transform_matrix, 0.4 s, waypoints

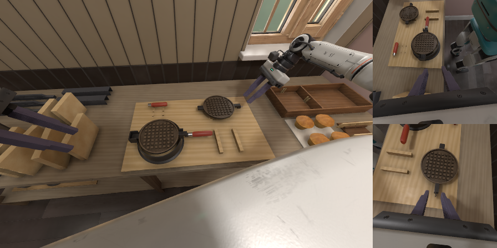R 494 -479 100, 9 40 -91, 97 -25 -1, 40. L 398 225 238, -3 -49 -87, -100 6 0, 45. Base. Head -19 54. Camera 139 -23 534, 56 -19 -81, -32 -95 0
right matrix: 0.231 0.969 0.092 0.494 0.881 -0.249 0.402 -0.479 0.412 -0.012 -0.911 0.100; gripper: 0.040
left matrix: -0.055 -0.998 -0.027 0.398 -0.872 0.062 -0.486 0.225 0.487 -0.003 -0.874 0.238; gripper: 0.045
base: 0.000 0.000 0.000
head: -0.330 0.943

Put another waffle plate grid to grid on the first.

right matrix: 0.232 0.969 0.087 0.501 0.898 -0.248 0.364 -0.480 0.374 -0.007 -0.927 0.074
left matrix: -0.036 -0.999 -0.024 0.395 -0.866 0.043 -0.498 0.257 0.498 0.003 -0.867 0.240; gripper: 0.044
